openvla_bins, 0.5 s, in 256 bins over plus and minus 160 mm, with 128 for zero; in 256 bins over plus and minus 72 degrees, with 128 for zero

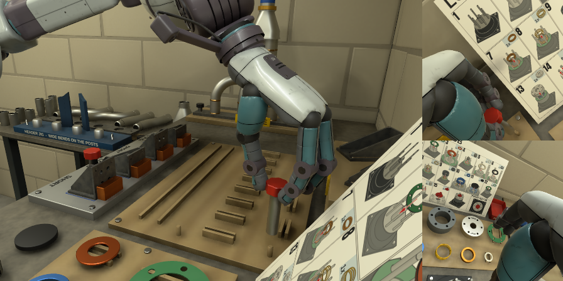R -341 -101 186, -2 94 33, 70 25 -67, 119, tips 21 -14 152, 30 130 154, 6 130 155. L 84 54 394, -2 94 34, -84 -20 50, 19, tips 21 -38 153, 34 -76 155, 9 -78 154. Base. Camera 295, 2 -94 -33

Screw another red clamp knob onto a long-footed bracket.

128 128 128 128 128 128 255 128 128 128 128 128 128 128 128 128 67 100 179 128 103 119 10 128 128 128 128 128 128 128 128 128 128 128 128
